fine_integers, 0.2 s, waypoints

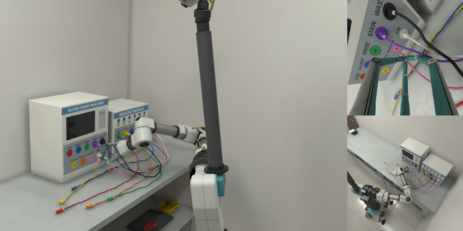R 613 -427 983, 78 -28 -57, -53 21 -82, 5, tips 0 -8 198, 8 4 199, -8 4 199. Base. Camera -3 1280 1660, 15 -96 -23, -98 -17 6
61337,-42749,98345,-13585,19605,-10197,473,0,-790,19841,798,432,19878,-827,429,19897,0,0,0

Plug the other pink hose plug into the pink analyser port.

62080,-43176,98282,-13574,19617,-10237,0,0,-43,19577,-445,-299,19338,540,-255,19315,-7,-11,5
